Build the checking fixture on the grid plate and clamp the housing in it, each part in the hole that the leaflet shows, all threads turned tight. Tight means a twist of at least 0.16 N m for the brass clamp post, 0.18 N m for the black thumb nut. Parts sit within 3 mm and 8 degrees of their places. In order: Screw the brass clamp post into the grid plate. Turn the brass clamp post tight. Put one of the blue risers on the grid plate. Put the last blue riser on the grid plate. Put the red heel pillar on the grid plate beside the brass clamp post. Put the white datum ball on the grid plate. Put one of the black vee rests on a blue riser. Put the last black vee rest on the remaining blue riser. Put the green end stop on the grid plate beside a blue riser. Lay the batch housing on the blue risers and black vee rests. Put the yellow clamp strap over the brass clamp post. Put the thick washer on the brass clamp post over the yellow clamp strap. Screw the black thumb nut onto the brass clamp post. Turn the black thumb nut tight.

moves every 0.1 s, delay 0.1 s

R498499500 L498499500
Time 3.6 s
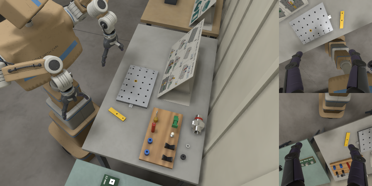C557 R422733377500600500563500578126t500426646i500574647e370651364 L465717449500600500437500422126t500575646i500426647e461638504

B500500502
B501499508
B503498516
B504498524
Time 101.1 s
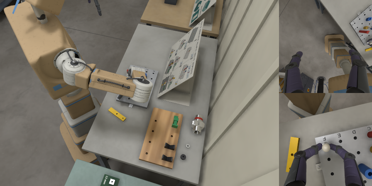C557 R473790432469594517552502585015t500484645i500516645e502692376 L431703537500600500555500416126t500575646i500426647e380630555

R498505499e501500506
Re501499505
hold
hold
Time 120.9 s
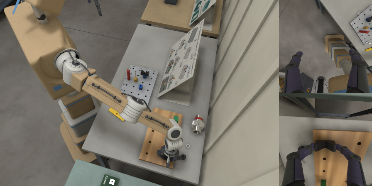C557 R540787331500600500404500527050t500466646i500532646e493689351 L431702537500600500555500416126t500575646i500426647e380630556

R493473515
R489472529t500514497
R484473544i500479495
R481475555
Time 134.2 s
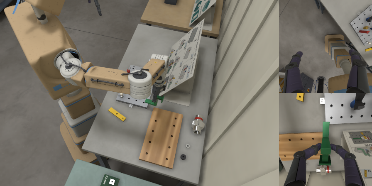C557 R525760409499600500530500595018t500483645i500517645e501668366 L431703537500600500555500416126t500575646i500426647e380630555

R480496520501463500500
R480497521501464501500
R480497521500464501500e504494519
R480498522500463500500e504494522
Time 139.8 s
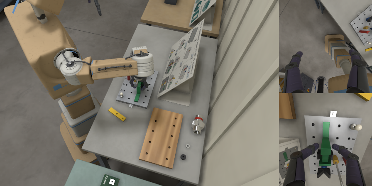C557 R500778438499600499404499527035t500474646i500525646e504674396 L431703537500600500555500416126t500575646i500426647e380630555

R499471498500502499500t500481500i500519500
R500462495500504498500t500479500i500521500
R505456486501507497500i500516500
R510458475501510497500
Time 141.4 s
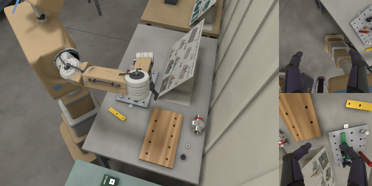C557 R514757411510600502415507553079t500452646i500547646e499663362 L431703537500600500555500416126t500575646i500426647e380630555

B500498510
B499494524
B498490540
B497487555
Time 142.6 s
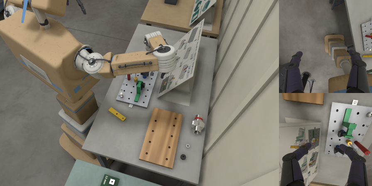C557 R524757447508600505402507519079t500452646i500547646e526663395 L402702535500600500581500441126t500575646i500426647e348630535

hold
hold
hold
R497500490500501500500
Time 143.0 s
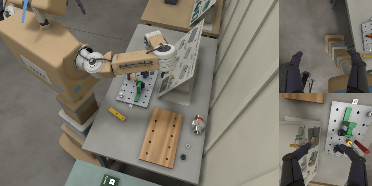C557 R524757447508600505402507519079t500452646i500547646e527663396 L402703535500600500581500442126t500575646i500426647e347630534

R497501478501503499500
R501501464502505499500
R506502453502507498500
R516502447503509498500
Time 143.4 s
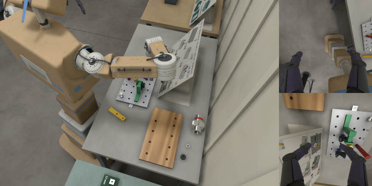C557 R524758436509599507403507525079t500452646i500547646e527666386 L402703535500600500581500442126t500575646i500426647e348630534

R526503443504512498500
R535503444504514498500
R542503449504515497500e472522455 Le501500500
R548502454505516497500e477510468
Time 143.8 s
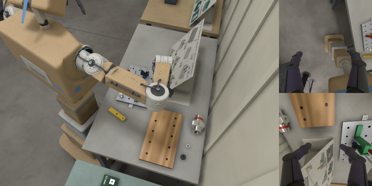C557 R537759413513598512409507542079t500452646i500547646e517678358 L402702535500600500581500442126t500575646i500426647e348630534

R552502457505516496500
R555504462506516496500
R557507465506516497500
R558512468506515497500
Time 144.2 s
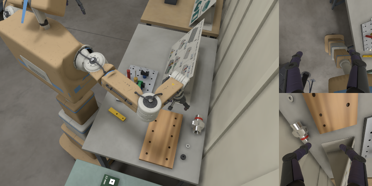C557 R560762396519597516422505562079t500452646i500547646e510681348 L402702535500600500581500442126t500575646i500426647e348630534

R557516473506514497500
R550520478505512497500
R543523482504509497500
R530525488502506497500
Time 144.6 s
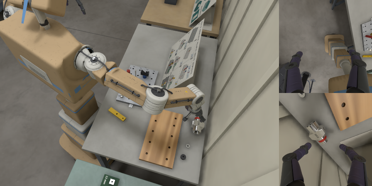C557 R582770385524595520435500576079t500452646i500547646e516679356 L402702535500600500581500442126t500575646i500426647e347630534

R519526494502504497500
R509521499501503498500
R502514501
R499507502
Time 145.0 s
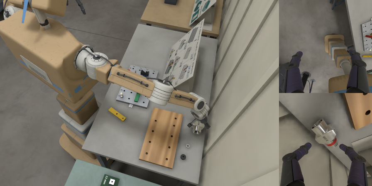C557 R590781382526594520440500580079t500452646i500547646e522683367 L402702535500600500581500442126t500575646i500426647e347630534

hold
hold
hold
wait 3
R498497501
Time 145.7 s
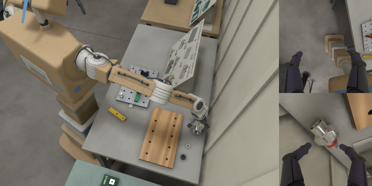C557 R590782382527594520440500580079t500452646i500547646e522684368 L402702535500600500581500442126t500575646i500426647e347630534

hold
hold
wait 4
R497505500
R496512500501499500500
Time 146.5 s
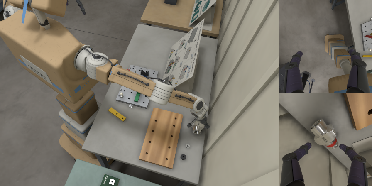C557 R590782383527594520440500580079t500452646i500547646e522684368 L402702535500600500581500442126t500575646i500426647e347630534

R497516500
R498516500t500507500i500493500
R497516500500500499500t500513500i500487500
R497513499t500512500
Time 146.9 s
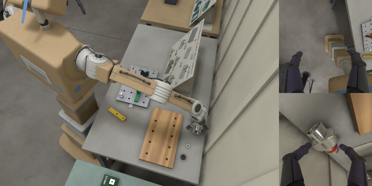C557 R590789383526594521439499579077t500453646i500546646e523689372 L402702535500600500581500442126t500575646i500426647e347630534

R497508500t500501500i500497500
R498502500t500509499i500483498
Rt500521496i500467492
Rt500527493i500460488
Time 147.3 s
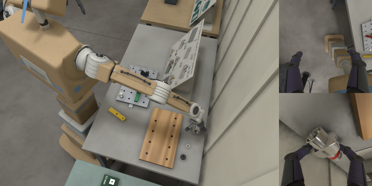C557 R589793383527594522439499579066t500458646i500541646e522693373 L402702535500600500581500442126t500575646i500426647e347630534

Rt500527494
Rt500530492i500457486
R499496500
R499491500
R498484500
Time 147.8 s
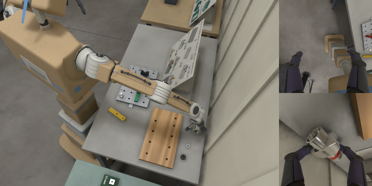C557 R590793383527594521439500579063t500460646i500540646e522693373 L402703535500600500581500442126t500575646i500426647e347630534

R493474501
R485468501
R470465504
R456467508
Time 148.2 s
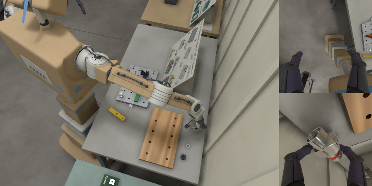C557 R586783383528594521439500579063t500460646i500540646e521684366 L402702535500600500581500442126t500575646i500426647e347630534

R446470513e469488456 Le503501500
R441476516e471490464
R439481518500500501500e475492472
R440486523e479497480
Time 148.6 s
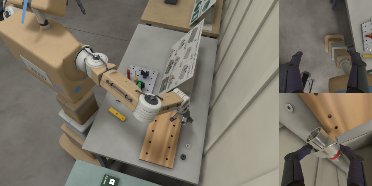C557 R564772388528594521439501579063t500460646i500540646e508678346 L401702535500600500581500442126t500575646i500426647e347630534

R441489526
R443491530501500501500
R445493534501501501500
R448495540
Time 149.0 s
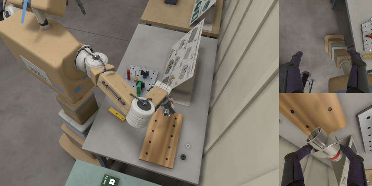C557 R540769400528594521440501580063t500460646i500540646e502676340 L402702535500600500581500442126t500575646i500426647e348630534

R456496546
R464496552
R476496558
R488495561
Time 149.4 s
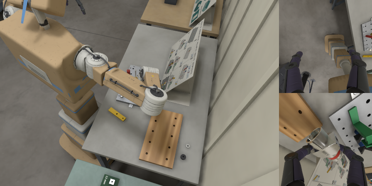C557 R523768420528594521440500580063t500460646i500540646e515678354 L402703535500600500581500442126t500575646i500426647e348630534

R499494562e529502577
R508494558
R514494550500501499500
R515495541
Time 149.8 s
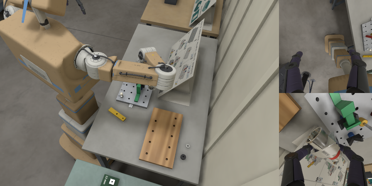C557 R524767445527594521440500580063t500460646i500540646e527680385 L402703535500600500581500442126t500575646i500426647e348630534

R513495529
R509496518501500500500
R504496509
hold
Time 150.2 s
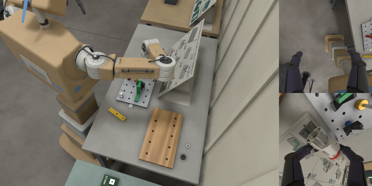C557 R529766457528594521441500581063t500460646i500540646e528680396 L402702535500600500581500442126t500575646i500426647e348630534

hold
hold
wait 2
R498499498
hold
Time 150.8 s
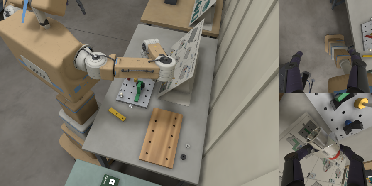C557 R529766457528594521441500581063t500460646i500540646e528680396 L402702535500600500581500442126t500575646i500426647e348630534

hold
hold
R490496501
R480494503e499496516
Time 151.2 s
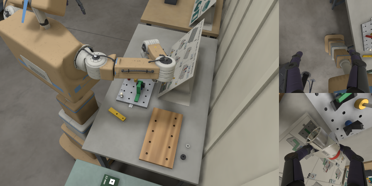C557 R529766457528594521441500581063t500460646i500540646e528680396 L402702535500600500581500442126t500575646i500426647e348630534

R468490506e500487528
R460487508501501499500e496478541
R457490507e492475549
R461496506500501500500e488482550
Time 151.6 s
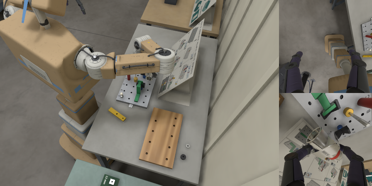C557 R517763459528593522441499581063t500460646i500540646e527675407 L402702535500600500581500442126t500575646i500426647e347629534

R475508503e490493535
R489518500e495505518
R498518499e500512505
R500513498
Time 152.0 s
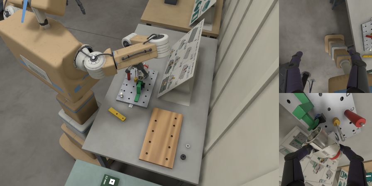C557 R507767461529593521442499581063t500460646i500540646e523672422 L401703536500600500581500442126t500575646i500426647e348630534

R499506498
hold
hold
hold
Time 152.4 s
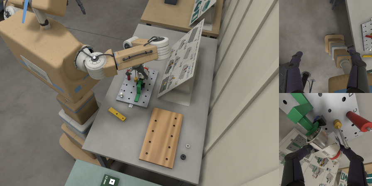C557 R507771460529593522442499581063t500460646i500540646e524675421 L402702535500600500581500442126t500575646i500426647e348630534

hold
hold
R499500500500501501500
R500503500500501502500
R499504500
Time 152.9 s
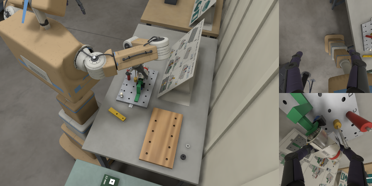C557 R507771461528594521442499582063t500460646i500540646e524675421 L402703535500600500581500442126t500575646i500426647e348630534

R499503500
R499504499
R498505499
R498505499
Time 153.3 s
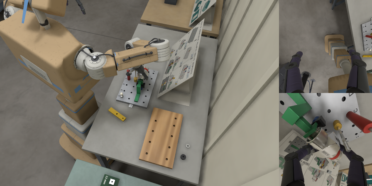C557 R507774461527594521443498582063t500460646i500540646e524677420 L402703535500600500581500442126t500575646i500426647e348630534

R499504499
R498504498
R498502497
R498500497
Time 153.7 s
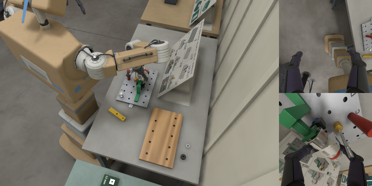C557 R507776460527594521443498582063t500460646i500540646e524680420 L402703535500600500581500442126t500575646i500426647e348630534

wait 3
R499499499t500515498i500477496
Rt500499500i500499500
Rt500498500i500502500
Rt500496500i500504500
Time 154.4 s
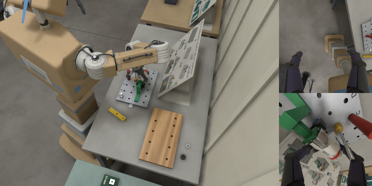C557 R507777460527594521443498582067t500458646i500542646e524680420 L401703535500600500581500442126t500575646i500426647e348630534

Rt500494500i500506500
Rt500494500i500506500
Rt500497500i500504500
Ri500501500
hold
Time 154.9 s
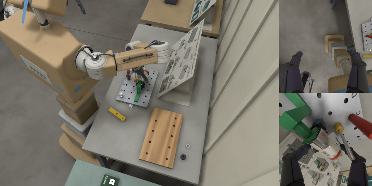C557 R507777460527594521443498582079t500453646i500548646e524680420 L402703535500600500581500442126t500575646i500426647e348630534

hold
R500499500496500505500
R500498500493500510500t500506500i500493500
R501497500492500512500t500512500i500487500
R501498501493500511500i500488500
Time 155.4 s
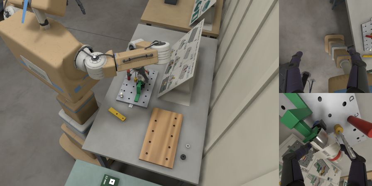C557 R507777460518597515443498582072t500456646i500545646e525679418 L402703535500600500581500442126t500575646i500426647e348630534

R500498500495500507500t500502500i500496500
R499498500t500511499i500481498
Rt500522496i500465492
Rt500528493i500459487
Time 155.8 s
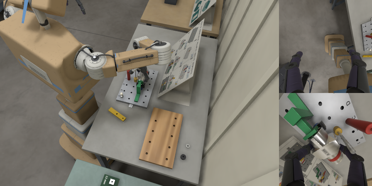C557 R507777460510599509443498582064t500460646i500540647e525678417 L402703535500600500581500442126t500575646i500426647e348630534

Ri500460488
Rt500530492i500457486
hold
R499498498
hold
R498499498
hold
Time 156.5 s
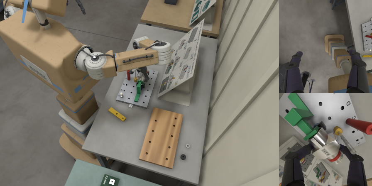C557 R507777460510599509443498582063t500461646i500540646e525678417 L402703535500600500581500442126t500575646i500426647e348630534

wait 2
R499498499t500515498i500477496
Rt500499500i500499500
Rt500498500i500502500
Rt500496500i500504500
R499499499t500493500i500506500
Ri500506500
Rt500496500i500503500
